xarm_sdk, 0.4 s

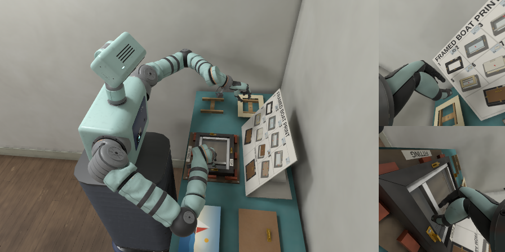R 388 47 23, 37 1 -93, -3 100 0, 12, tips 13 22 105, 13 57 106, 5 36 60. L 511 277 222, 34 6 -94, -92 -19 -34, 12, tips 13 -22 104, 12 -57 106, 5 -36 62. Base. Camera 404 -717 1017, -12 70 -70, 99 12 -4
right.set_servo_cartesian([387.6, 46.9, 23.2, 179.9, 21.8, -178.6])
right.set_gripper_position(129)
right.move_thumb(12.8, 21.9, 104.7)
right.move_index(13.2, 57.2, 105.9)
right.move_middle(5.0, 36.2, 59.9)
left.set_servo_cartesian([511.5, 276.7, 222.3, -160.0, -0.3, -78.4])
left.set_gripper_position(126)
left.move_thumb(12.5, -21.8, 104.5)
left.move_index(12.4, -56.6, 105.8)
left.move_middle(5.2, -36.0, 62.2)
base.move(0.0, 0.0, 0.0)

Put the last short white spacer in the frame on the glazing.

right.set_servo_cartesian([386.7, 49.2, 31.1, 179.9, 21.8, -178.6])
right.set_gripper_position(134)
right.move_thumb(13.0, 21.7, 104.7)
right.move_index(13.2, 57.1, 105.9)
right.move_middle(5.1, 36.3, 61.6)
left.set_servo_cartesian([511.4, 276.8, 222.4, -160.0, -0.3, -78.4])
left.set_gripper_position(129)
left.move_thumb(12.5, -21.7, 104.7)
left.move_index(12.4, -56.4, 105.8)
left.move_middle(5.4, -36.3, 61.6)
base.move(0.1, 0.0, 0.0)
